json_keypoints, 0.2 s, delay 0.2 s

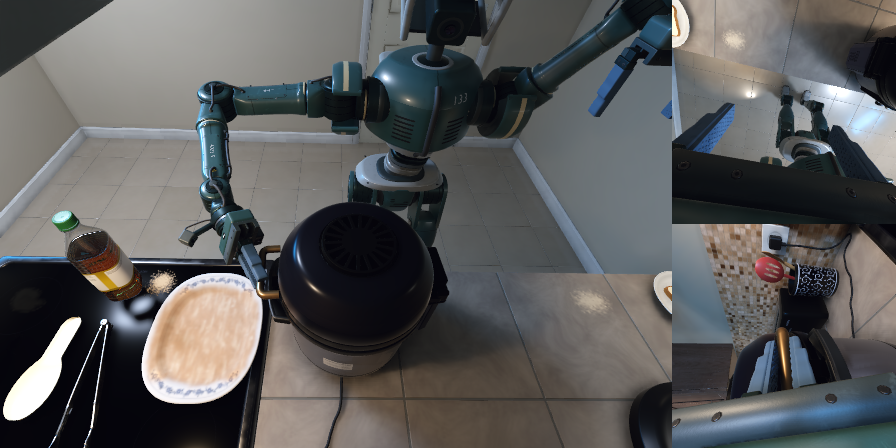R 546 -376 1172, 84 52 -16, 3 -35 -94, 15. L 388 229 1435, 0 0 -100, 0 -100 0, 110. Camera 855 -252 1684, -65 3 -76, 0 100 3
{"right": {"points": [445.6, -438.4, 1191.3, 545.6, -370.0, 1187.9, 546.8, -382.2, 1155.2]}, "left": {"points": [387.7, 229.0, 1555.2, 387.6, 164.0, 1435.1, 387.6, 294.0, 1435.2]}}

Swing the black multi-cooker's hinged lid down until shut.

{"right": {"points": [442.6, -439.0, 1179.4, 542.0, -370.5, 1172.5, 542.6, -380.3, 1145.1]}, "left": {"points": [386.3, 229.1, 1555.5, 386.4, 164.1, 1435.5, 386.4, 294.1, 1435.5]}}
